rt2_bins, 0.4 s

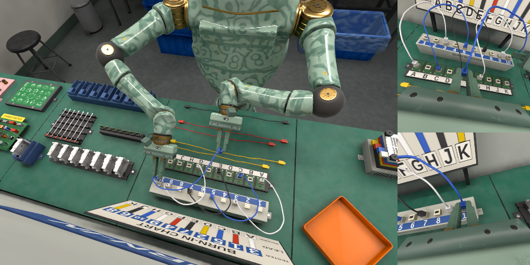R 627 -186 108, 81 2 -58, 1 -100 -1, 12. L 483 21 142, 81 0 -59, 0 -100 0, 12. Base. Camera 812 88 818, -47 -21 -86, -26 96 -9

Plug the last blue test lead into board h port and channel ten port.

0 135 128 128 128 128 128 254 128 128 128 128 128 128 255 128 128 128
